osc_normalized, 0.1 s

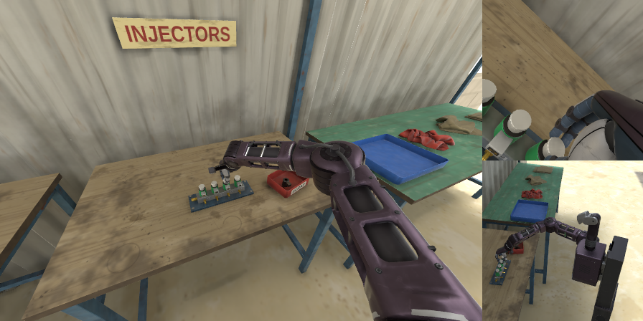R 643 -6 935, 0 0 -100, 97 26 0, 16, tips 13 23 104, 21 52 106, 5 52 105, -8 36 47, -18 35 43. Base. Camera 138 -11 1390, 80 -9 -59, -11 -99 0

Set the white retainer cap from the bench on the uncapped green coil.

[0.000, 0.000, 0.000, 0.000, 0.000, 0.000, 0.97, -0.003, -0.033, 0.009, 0.002, 0.020, 0.005, 0.001, 0.015, 0.006, 0.000, 0.000, 0.000, 0.000, 0.000, 0.000, 0.000, 0.000, 0.000]
